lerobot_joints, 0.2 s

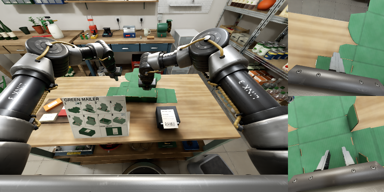R joints 103 -4 -123 77 -57 -5 -3, 647 -23 918, 42 -2 -91, -6 -100 0, 38. L joints 100 13 -123 55 -55 13 -44, 741 219 929, 31 -2 -95, -6 -100 0, 0. Torso joints 726. Base. Head 0 49. Camera 129 0 1420, 66 0 -75, 0 -100 0
{"right_j1.pos": 103.3, "right_j2.pos": -4.3, "right_j3.pos": -123.3, "right_j4.pos": 77.3, "right_j5.pos": -57.4, "right_j6.pos": -4.7, "right_j7.pos": -3.3, "right_grip.pos": 35, "left_j1.pos": 99.7, "left_j2.pos": 13.0, "left_j3.pos": -123.2, "left_j4.pos": 55.5, "left_j5.pos": -55.0, "left_j6.pos": 12.7, "left_j7.pos": -44.3, "left_grip.pos": 0, "t1.pos": 726.3, "forward.pos": 0.0, "left.pos": 0.0, "turn_left.pos": 0.0, "pan.pos": 0.0, "tilt.pos": 48.6}

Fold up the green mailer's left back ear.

{"right_j1.pos": 101.8, "right_j2.pos": -4.7, "right_j3.pos": -123.9, "right_j4.pos": 76.2, "right_j5.pos": -56.7, "right_j6.pos": -5.4, "right_j7.pos": -3.8, "right_grip.pos": 71, "left_j1.pos": 97.6, "left_j2.pos": 12.7, "left_j3.pos": -123.6, "left_j4.pos": 54.1, "left_j5.pos": -53.6, "left_j6.pos": 12.1, "left_j7.pos": -44.8, "left_grip.pos": 0, "t1.pos": 726.2, "forward.pos": 0.0, "left.pos": 0.0, "turn_left.pos": 0.0, "pan.pos": 0.0, "tilt.pos": 48.5}
